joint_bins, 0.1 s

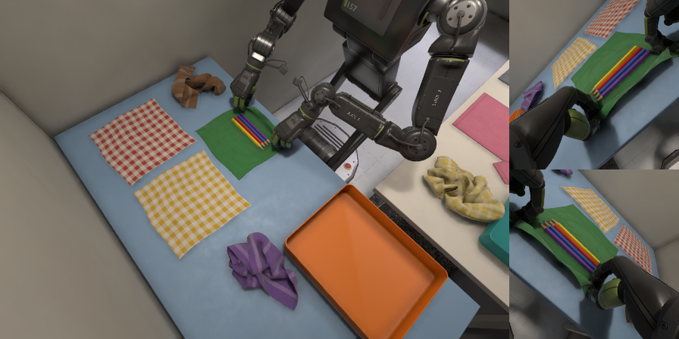R joints 1 24 -23 121 10 -75 22, 406 -162 13, 1 1 -100, 98 17 1, 0, tips 17 45 120, 23 59 123, 6 58 122, -10 40 61, -21 40 55. L joints 36 28 -72 114 10 -81 65, 407 43 14, -1 0 -100, -98 18 1, 0, tips 16 -44 119, 23 -59 123, 6 -57 122, -10 -40 61, -21 -40 55. Torso joints 440. Base. Camera 869 363 830, -34 -32 -88, -76 65 5

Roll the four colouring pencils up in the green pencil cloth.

129 128 128 127 128 128 128 0 128 128 128 128 128 128 128 128 128 128 129 127 128 129 127 128 128 128 127 128 129 128 0 128 127 128 128 129 128 128 129 128 128 128 128 128 128 127 128 128 128 128
